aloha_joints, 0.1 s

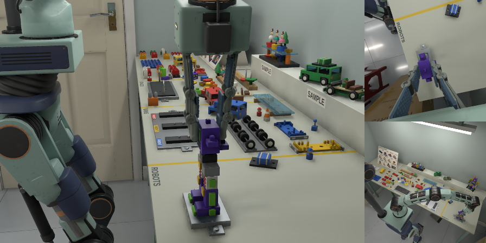R joints 59 61 -7 50 11 77 -155, 347 -551 151, 0 14 -99, 100 -1 0, 29. Torso joints 403. Base. Camera 229 -1120 349, 13 94 -32, 99 -14 -1
[1.028, 1.069, -0.125, 0.874, 0.184, 1.335, -2.712, 0.21, 0.403, 0.000, 0.000, 0.000]

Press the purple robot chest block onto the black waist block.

[1.028, 1.071, -0.124, 0.874, 0.184, 1.333, -2.712, 0.13, 0.403, 0.000, 0.000, 0.000]
